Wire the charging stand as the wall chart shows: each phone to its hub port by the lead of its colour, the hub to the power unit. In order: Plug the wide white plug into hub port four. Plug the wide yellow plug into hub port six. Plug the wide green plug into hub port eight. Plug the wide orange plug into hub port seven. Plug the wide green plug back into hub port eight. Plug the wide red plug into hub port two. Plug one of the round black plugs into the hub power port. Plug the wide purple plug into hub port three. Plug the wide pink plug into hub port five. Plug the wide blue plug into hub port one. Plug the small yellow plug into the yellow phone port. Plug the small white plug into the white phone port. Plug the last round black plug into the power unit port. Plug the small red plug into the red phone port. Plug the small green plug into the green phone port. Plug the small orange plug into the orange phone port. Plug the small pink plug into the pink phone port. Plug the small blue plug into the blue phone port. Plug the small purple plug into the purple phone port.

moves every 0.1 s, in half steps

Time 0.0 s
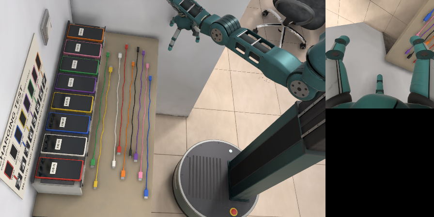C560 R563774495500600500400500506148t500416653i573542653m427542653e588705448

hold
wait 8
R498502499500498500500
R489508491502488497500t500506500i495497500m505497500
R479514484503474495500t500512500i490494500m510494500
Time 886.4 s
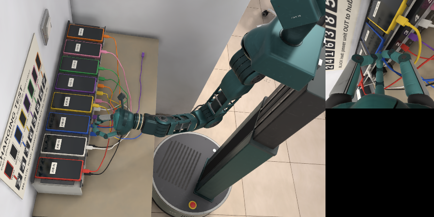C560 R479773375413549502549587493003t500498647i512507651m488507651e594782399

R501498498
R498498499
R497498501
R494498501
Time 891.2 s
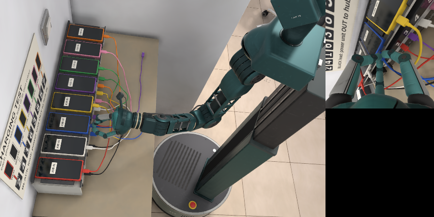C560 R478773375415552502552585492003t500498647i512507651m488507652e593782399

R496500500
hold
R494500498
hold
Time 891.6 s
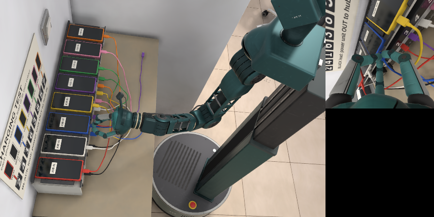C560 R478773375415552502552585492003t500498647i512507651m488507652e592782399

R497502498
R498502496
R498500496
R500498496
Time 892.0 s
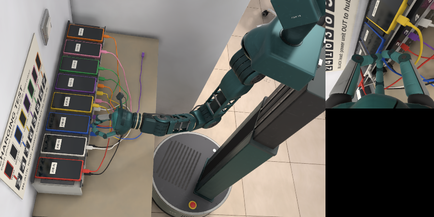C560 R478773374415552502552585492003t500498647i512507651m488507652e592782399

R500496496
R498498496
R495498497
hold
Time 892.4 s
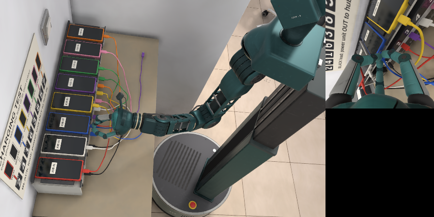C560 R478772374415552502552585492003t500498647i512507651m488507652e592782398

hold
R494500498
R498500499500500500500
hold
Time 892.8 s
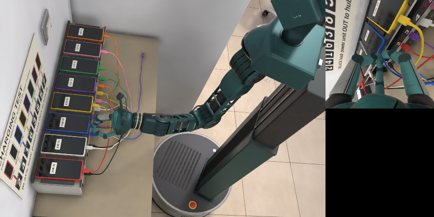C560 R478772374415552503552585492003t500498647i512507651m488507652e592781398

hold
hold
hold
R497502501
R499504502
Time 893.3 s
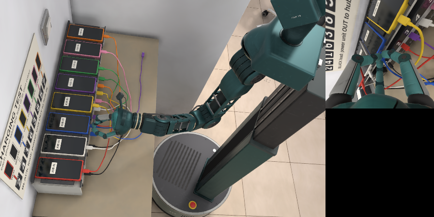C560 R478773374415552502552585492003t500498647i512507651m488507652e592782398

R498504503
R498504503
R498502503
R496502502
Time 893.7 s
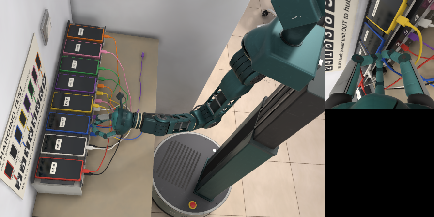C560 R478773375415552502552585492003t500498647i512507651m488507652e592782399

hold
hold
R496502502
R495502504
hold
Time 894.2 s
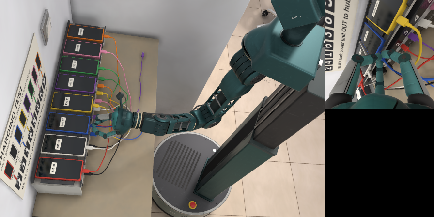C560 R478773375415552502552585492003t500498647i512507651m488507652e592782399

R492502505
R491502503
hold
R489502502
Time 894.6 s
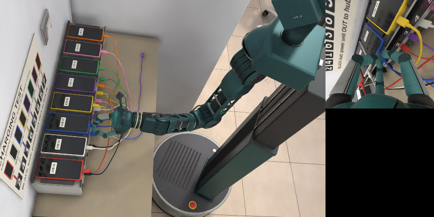C560 R478773375415552502552585492003t500498647i512507651m488507651e592782399

hold
hold
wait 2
R488504504
hold
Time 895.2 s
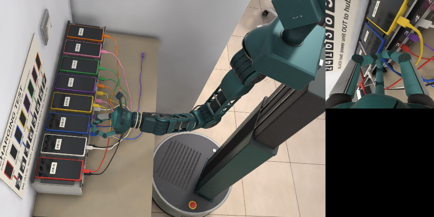C560 R478773375415552502552585492003t500498647i512507651m488507651e592782399

R487504506
R488504504
R488502504
R488502504
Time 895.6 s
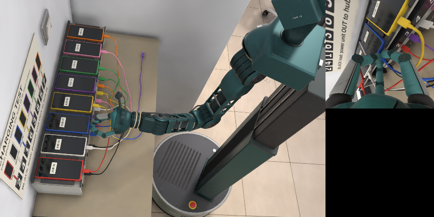C560 R477773375415552502552585492003t500498647i512507651m488507651e591781398

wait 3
R491502503t500499500i488493494m512493493
R492502502t500493503i494497498m506497497
R493502503t500486504i502501500m499501500
R494502501t500486505i504502501m496502501
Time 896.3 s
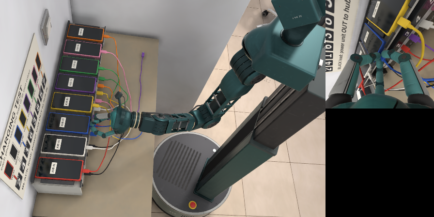C560 R477773375415552502552585492009t500491650i512507651m487507651e591781398

Rt500490503i505503501m496502501
R499500502
R504496500i502501501
R509492501
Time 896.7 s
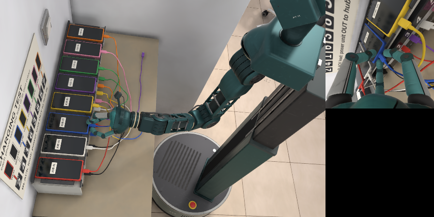C560 R477773375415552502552585492021t500481653i517510652m484509652e591781398

R510488499i499500500
R512484500m501500500
R514480500
R517480499
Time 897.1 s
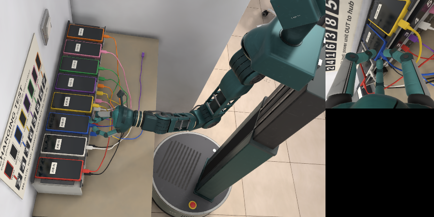C560 R479770375415552502552585492021t500481653i516509652m484509652e592782399

R513488499
hold
hold
hold
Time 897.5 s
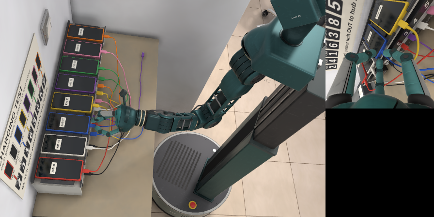C560 R481768375415552502552585492021t500481653i516509652m484509652e593782399

hold
R513484513
R525472531500502500500
R528476561502508501500
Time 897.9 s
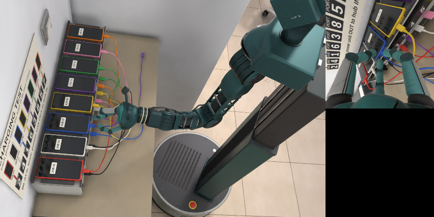C560 R483765378415552503552585492021t500481653i516509652m484509652e594782400

R522486588503512502500
R514494604503516502500
R508500610503518502500
R503504609504520500500
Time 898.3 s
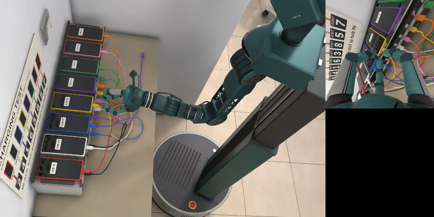C560 R487764399415551513550586488020t500481653i516509652m484509652e600782403

R496508609504522500500
R490512608504522500500
R488514604504520500500
R487514587503516499500
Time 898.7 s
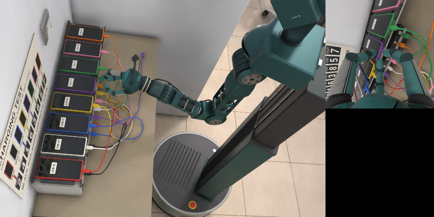C560 R485766423418550527548586484020t500481653i516509652m484509652e600782403

R488512566501512498500
R493508536501508498500
hold
hold
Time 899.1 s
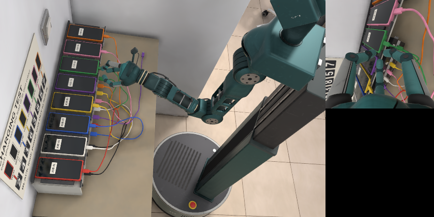C560 R484768432420551532547586481020t500481653i516509652m484509652e598782404

hold
hold
R522494502500502500500t500503500i498499500m502499500
R548488507498506499500t500505500i496498500m504498500
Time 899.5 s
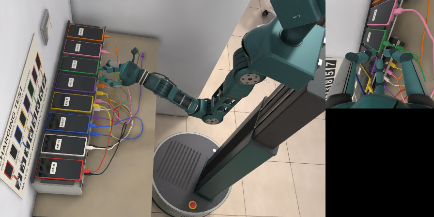C560 R485767432420551532547586481020t500482653i516509652m484509652e599782404

R570490528497520498500t500505500i496498500
R582496550496536495500t500505500i496497500m504498500
R588506566494550494500t500503498i496498498m504498498
R587518572493556496500t500509496i488493494m512493494
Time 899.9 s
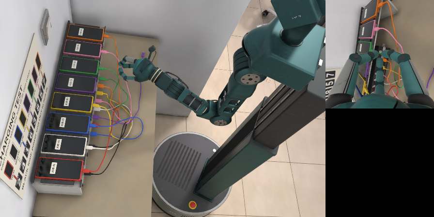C560 R502767442431554548544584468009t500488652i511506652m489506652e607782403

R574538574493560496500t500502499i498499499m502499499
R561554572494562494500t500506498i493496497m507496497
R546566572499564494500t500505498i494496497m506497497
R533572571500564496500t500499501i500500501m499500501
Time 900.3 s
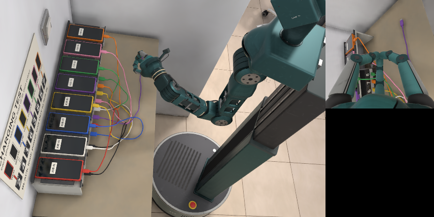C560 R517777458459558570528581449000t500492651i507504650m493504650e606782403

R523578567504562498500t500497502i503502502m497502502
R520578565506558499500
R516566556507548500500
R511552545507538500500
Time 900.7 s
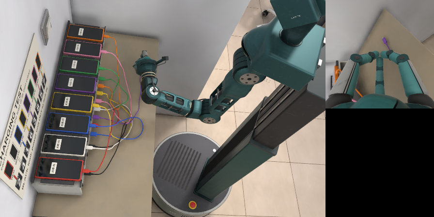C560 R522793472491556583505583445005t500489652i509505652m491505652e594782405

R508544539506522499500
R504536534
R501520520
hold
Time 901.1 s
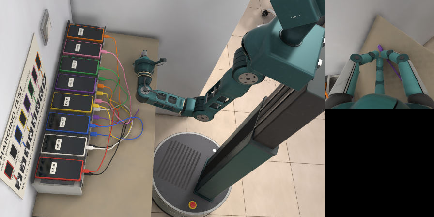C560 R524800479499553585500585447005t500489653i510506652m490506652e589781406

hold
hold
hold
R500502512t500497500i503501500m497502500
R499502521500502500500t500491500i507504500m493504500
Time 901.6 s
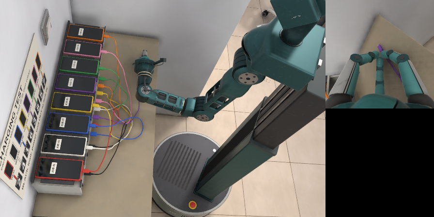C560 R524800480499554584501584446007t500489653i510506652m490506652e589781407

R499500528
R499498528500502500500
R500498526
R499500523
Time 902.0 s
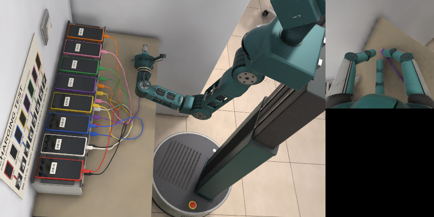C560 R523800485501554584500584446022t500480653i516509652m484509652e586781408

R501506517
R501510513
R500512507
R501512503
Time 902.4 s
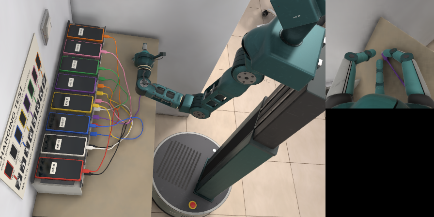C560 R524802488501554584500584446022t500480653i516510652m484509652e586780409

R500512500
R500512500
R499512502
R500514500
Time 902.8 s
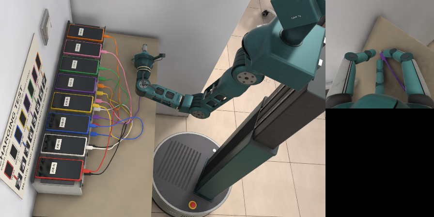C560 R523804488500553585500585447021t500480653i516509652m484509652e585780409

Ri502501501m498501501
hold
Ri503502502m497502502
Ri504502502
Rt500503500i501501502m499500502
R501514503t500505500i498499501m502499501
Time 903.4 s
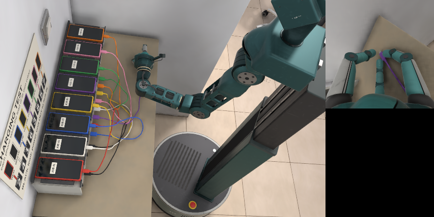C560 R523804488500553585499585447019t500481653i515508652m485509652e585780409

Rt500505500i497498501m503498501
R501516503t500505500i500500501m501500501
Rt500501500i499500500m501500500
R501518503t500503498i496497497m505497497
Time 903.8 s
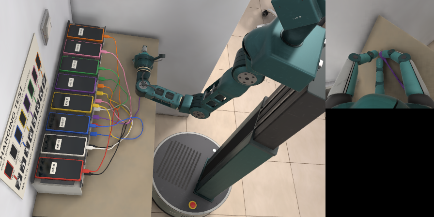C560 R523804488500553585499585447012t500487653i513507652m487507652e585780409

Rt500505496i492495495m508495495
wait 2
Rt500501500
hold
R501512503
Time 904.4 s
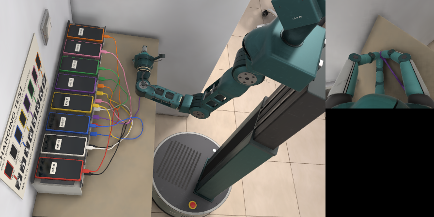C560 R523804488500553585499585447007t500491649i512507651m488507651e585780409

R501506503
R502502501
R502496501
R502492501
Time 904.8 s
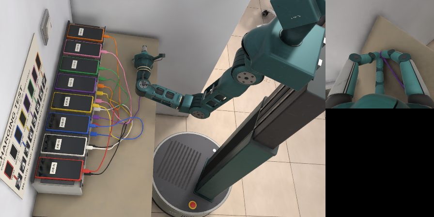C560 R523804488501554584500584446008t500491649i512507651m488507651e585781409

R500486500
R500474500
R500462500
R500472500
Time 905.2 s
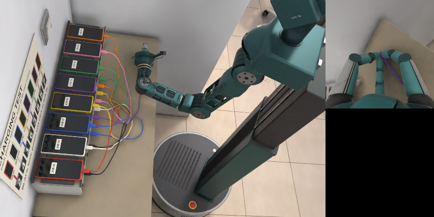C560 R524799488500554584500584446007t500491649i512507651m488507651e586781409

hold
hold
hold
hold
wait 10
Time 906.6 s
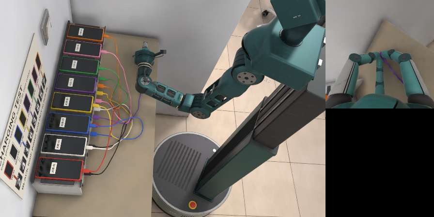C560 R524797488501554584500584446007t500491649i512507651m488507651e586780409

R500476500
R500454496
R506450473502494501500
R509458446504488500500
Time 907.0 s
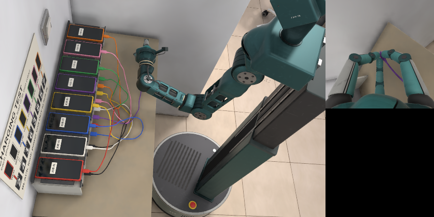C560 R524789485498553585501585447007t500492649i512507651m488507651e587781408

R513462425504482500500
R515462414504478500500
R515464410504472500500
R510462411504468500500
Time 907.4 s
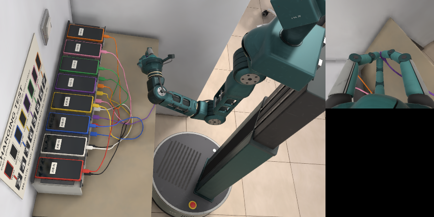C560 R526781466482550585510586451007t500492649i512507651m488507651e601782404

R504460412504464500500
R493460415506460502500
R477460421505454503500
R459462431506452506500
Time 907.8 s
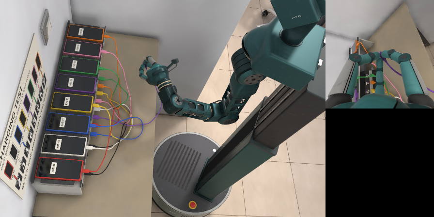C560 R523772449456547577522588459007t500492649i512507651m488507651e613782405

R441466440507452507500
R428472449509452508500
R426480457509450508500
R429488462509450508500
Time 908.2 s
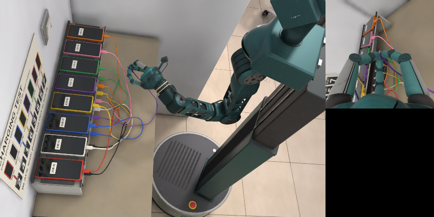C560 R508766438430539559530592474007t500492649i512507651m488507651e616781405

R439498465509452508500
R445506467508454505500
R454516468505454503500
R463522469502454501500
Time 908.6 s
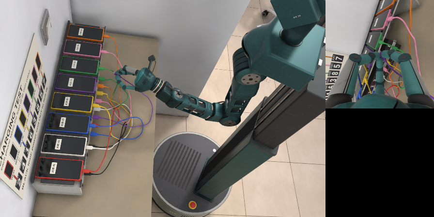C560 R496768430413534535532594489007t500492649i512507651m488507651e616781403

R470530469498454499500
R473534471498456496500
R477540473496462495500
R480544480495470497500
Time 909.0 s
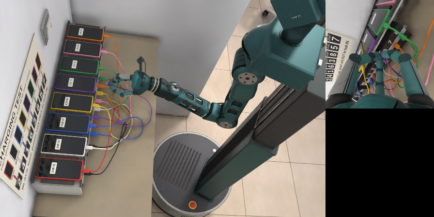C560 R491776423407537507537593498007t500492649i512507651m488507651e614781400

R479544489
R478542498
R478542500
R480536501
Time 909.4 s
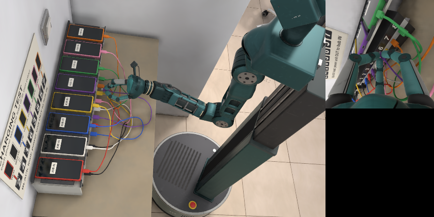C560 R486784422407537503537593498007t500492649i512507651m488507651e610782401

R480530501
R480526501
R484520499
R491514499t500501500m508495496
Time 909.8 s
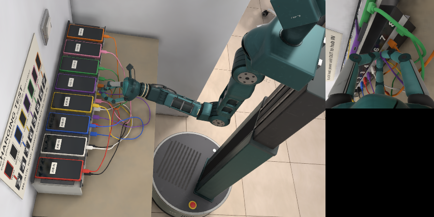C560 R482789422407537503537593498007t500492649i512507651m488507651e606782402

R496508500
hold
Ri492495496
hold
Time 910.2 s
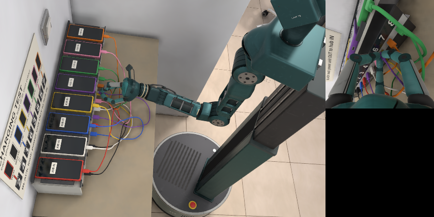C560 R482790422407537503537593498007t500492649i512507651m488507651e606782402

hold
hold
hold
hold
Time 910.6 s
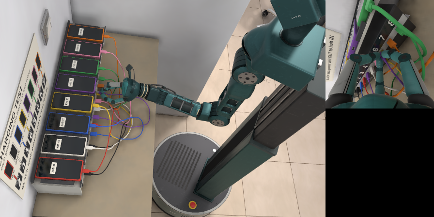C560 R482790422407537503537593498007t500492649i512507651m488507651e606782402

R498502499
hold
hold
hold
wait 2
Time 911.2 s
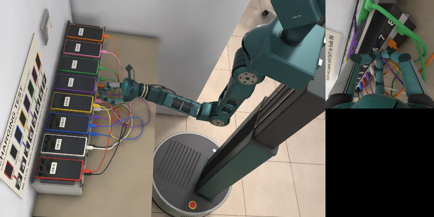C560 R482790422407537503537593498007t500492649i512507651m488507651e606782402

R501500503i493496497m508496497
R503502507t500497502i496498499m504498499
Rt500493503i500500501m500500501
Rt500493503i501501501m499501501
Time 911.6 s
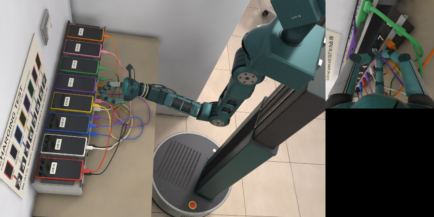C560 R482790423407537503537593498011t500488651i513507652m487507653e606782402

hold
hold
Rt500499500
R500502500m500500499
R500502500
